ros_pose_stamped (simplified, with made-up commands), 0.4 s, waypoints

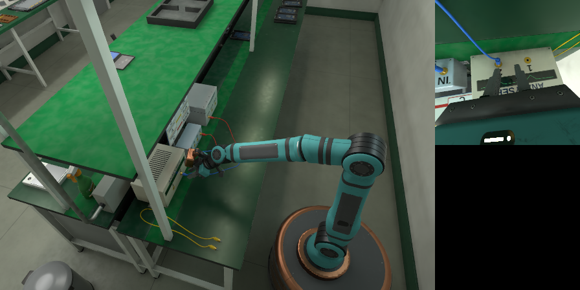R 692 -328 88, 70 -14 -70, 20 98 0, 30. Camera 628 471 1177, -6 -66 -75, -99 12 -3
pose: {position: {x: 0.6922, y: -0.3280, z: 0.0876}, orientation: {x: 0.093, y: 0.918, z: -0.039, w: 0.383}}
gripper: {position: 0.0301}

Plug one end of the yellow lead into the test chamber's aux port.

pose: {position: {x: 0.6772, y: -0.2676, z: 0.0916}, orientation: {x: -0.137, y: 0.917, z: 0.055, w: 0.371}}
